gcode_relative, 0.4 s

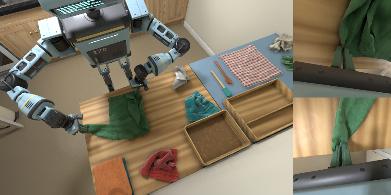R 508 -308 866, 9 26 -96, 98 14 12, 4. L 352 95 817, -1 -24 -97, 0 -97 24, 6. Base. Camera 888 6 1704, -45 13 -88, 37 93 -5

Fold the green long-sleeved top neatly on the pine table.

T1 G91 G1 X0.0 Y0.0 Z0.0 A0.0 B0.0 C0.0 S6.2
T2 G91 G1 X-0.2 Y-7.9 Z9.4 A6.2 B0.0 C0.0 S0.6
